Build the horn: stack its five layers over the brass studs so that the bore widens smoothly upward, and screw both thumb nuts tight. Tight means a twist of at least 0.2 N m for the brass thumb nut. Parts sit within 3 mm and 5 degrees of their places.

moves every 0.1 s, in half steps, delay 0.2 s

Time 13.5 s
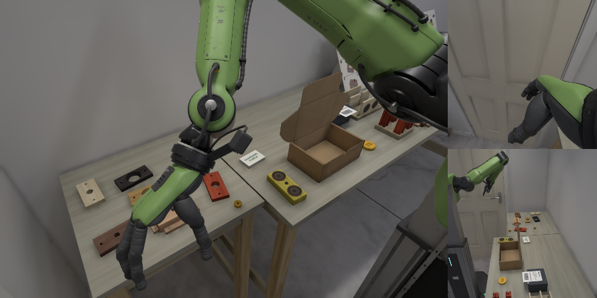C538 R479592301516587453410493457080t515499625i521594626m504594625r488595622e509504386

B530500488
B541499483
B551499480
B557499479
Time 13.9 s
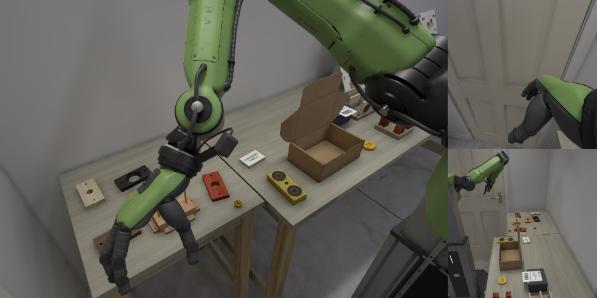C538 R469592298514587453409493459080t515499625i521594626m504594625r488595622e501504383

R497502501 B561498478
B562498478
B559499481
B554499483
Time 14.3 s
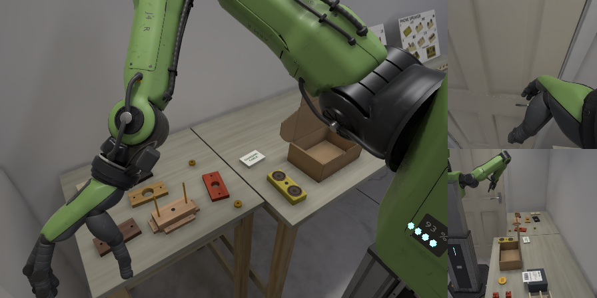C538 R445592295511587452406493466080t515499625i521594626m504594625r488595622e482504377

R503498499 B547499484
B537499488
B525499492
B512500497
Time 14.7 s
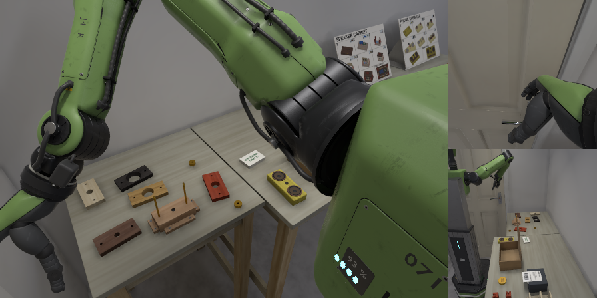C538 R425593292509587452405493470080t515499625i521594626m504594625r488595622e467504372

hold
hold
R504498501
hold
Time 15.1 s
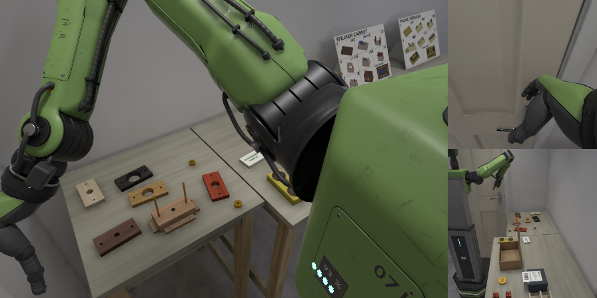C538 R423592292508587452405493471080t515499625i521594626m504594625r488595622e465504372

hold
hold
hold
R499516512501506503500
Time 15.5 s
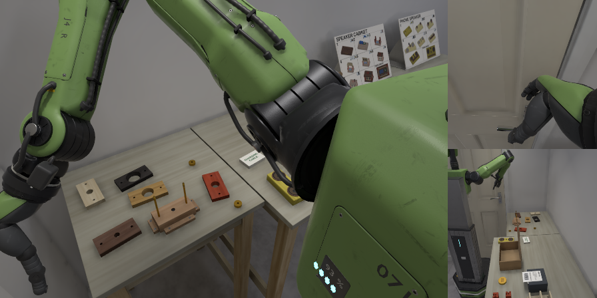C538 R423593291509587452405493471080t515499625i521594626m504594625r488595622e465504372

R495538526501514506500
R492558545502522508500
R492570562503526509500
R496572572504530508500
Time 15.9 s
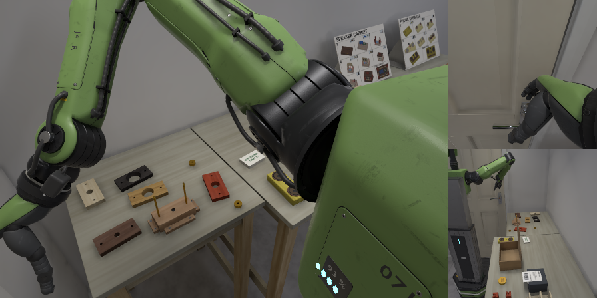C538 R422600297500588452403489480080t515499625i521594626m504594625r488595622e465513378

R499566574507532507500
R501562575510532507500
R502562576510532507500
R503560579509534504500
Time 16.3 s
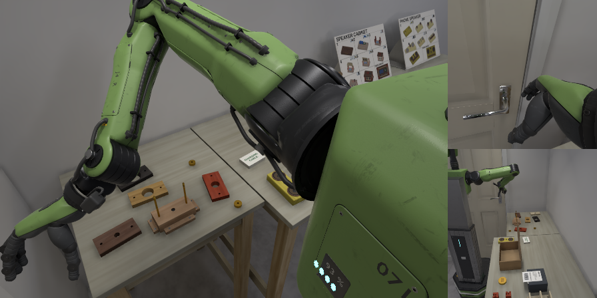C538 R421615313485589457401484502080t515499625i521594626m504594625r488595622e473536392

R503556579511534502500
R501554575512532501500
R500554569512532501500
R499552564513534499500
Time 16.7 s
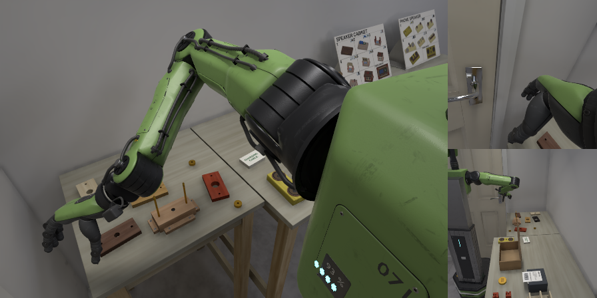C538 R421628331473592470405481526080t515499625i521594626m504594625r488595622e489559399

R496550560514534497500
R492548555513532494500
R488546550513532492500
R485544548512532489500
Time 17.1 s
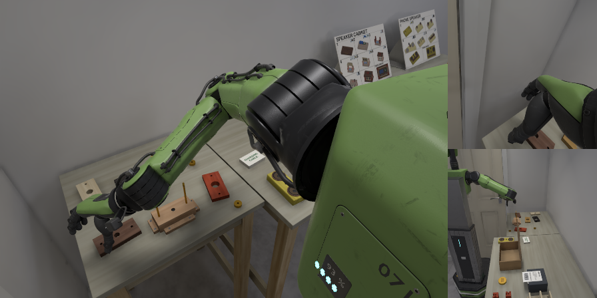C538 R420640345471595486414480547080t515499625i521594626m504594625r488595622e503583396

R483542547512530486500
R483538547512530486500
R483536547511530483500
R483536547509528482500
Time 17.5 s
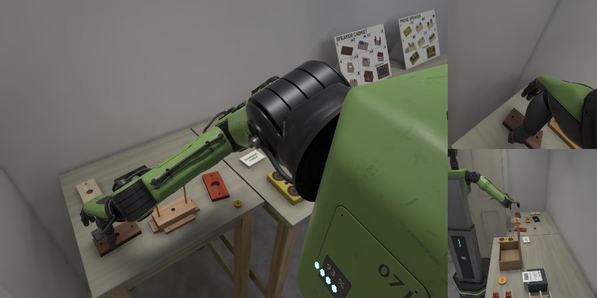C538 R417650356479598500425484564080t515499625i521594626m504594625r488595622e505599386

R485534545509526482500
R488526536507522486500
R491516525505516489500
R496506514502508494500
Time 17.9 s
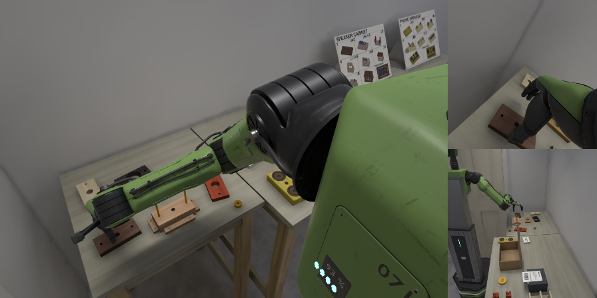C538 R415658365493599509437489577080t515499625i521594626m504594625r488595622e500606377

hold
R502498501
hold
R500500500500500500500
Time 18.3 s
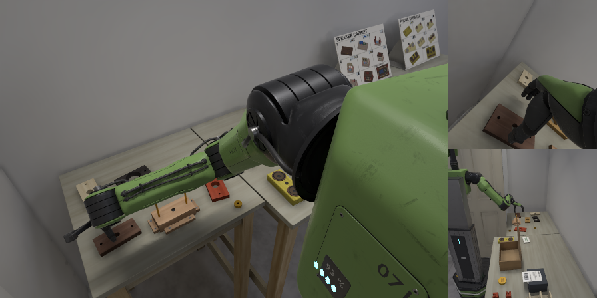C538 R415659367496599510440490579080t515499625i521594626m504594625r488595622e499607376

hold
R504504498t500503500i500496500m500496500r500497500
R511514498498498499500
R517526497496498499500t500503500m500497500
R518536495494498498500t500505500i500498500m500498500
